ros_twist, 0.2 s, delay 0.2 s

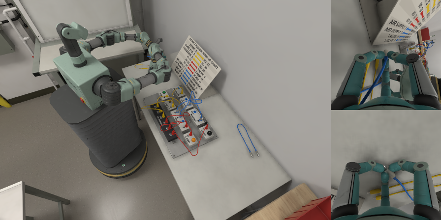R 545 5 -15, 0 0 -100, 18 98 0, 11, tips 0 -12 130, 14 8 130, -11 4 129. L 669 31 76, 16 -87 -46, 8 -45 89, 7, tips 0 12 144, 10 -6 144, -9 -6 143. Base. Camera -184 -822 1044, 41 40 -82, 70 -71 0

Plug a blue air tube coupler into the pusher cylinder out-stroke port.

right_twist: {linear: {x: 0.000, y: -0.001, z: 0.022}, angular: {x: 0.00, y: 0.00, z: 0.00}}
right_gripper: {position: 0.000}
right_thumb: {thumb_x: 0.000, thumb_y: 0.000, thumb_z: 0.000}
right_index: {index_x: 0.000, index_y: 0.000, index_z: 0.000}
right_middle: {middle_x: 0.000, middle_y: 0.000, middle_z: 0.000}
left_twist: {linear: {x: 0.000, y: 0.000, z: 0.000}, angular: {x: 0.00, y: 0.00, z: 0.00}}
left_gripper: {position: 0.015}
left_thumb: {thumb_x: 0.000, thumb_y: 0.000, thumb_z: 0.000}
left_index: {index_x: 0.000, index_y: 0.000, index_z: 0.000}
left_middle: {middle_x: 0.000, middle_y: 0.000, middle_z: 0.000}
cmd_vel: {linear: {x: 0.000, y: 0.000}, angular: {z: 0.00}}
